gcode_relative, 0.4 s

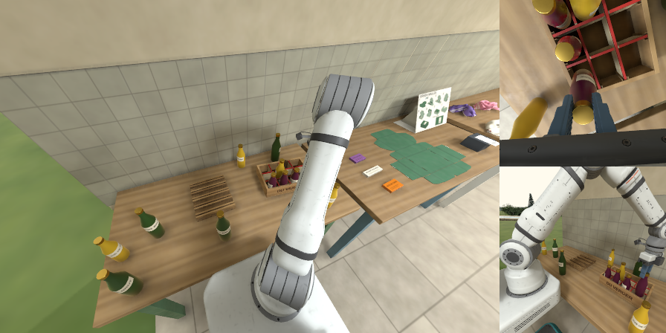R 451 -403 190, 0 1 -100, 91 -40 0, 24. Base. Camera -1 119 769, 65 -27 -71, -39 -92 0

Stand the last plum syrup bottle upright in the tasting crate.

G91 G1 X0.0 Y-0.1 Z-42.1 A0.0 B0.0 C0.0 S14.1
